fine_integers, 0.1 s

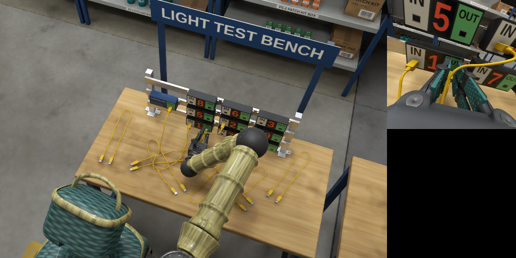R 851 -254 932, 96 -22 -17, -22 -97 0, 15. Base. Camera -191 -264 2591, 54 4 -84, 11 -99 3
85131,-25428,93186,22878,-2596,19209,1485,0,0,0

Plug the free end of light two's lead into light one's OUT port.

86432,-25716,93160,22790,-2601,19332,0,14,0,2
